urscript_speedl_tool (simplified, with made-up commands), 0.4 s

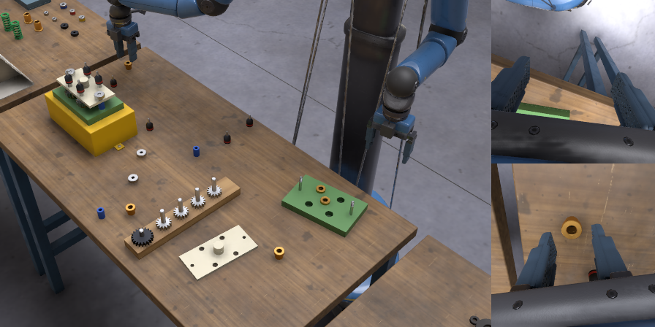R -393 1160 1770, 1 100 -1, 86 -1 -51, 42. L 378 1118 1250, 0 100 0, 84 0 -55, 94. Base. Camera 1215, 0 68 73, 100 0 0

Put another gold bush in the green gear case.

right: speedl(in_tool([0.002, -0.005, 0.003, 0.01, 0.00, 0.00]), a=5)
right: rq_move(140)
left: speedl(in_tool([0.000, 0.000, 0.000, 0.00, 0.00, 0.00]), a=5)
left: rq_move(0)
set_base([0.000, 0.000, 0.000])
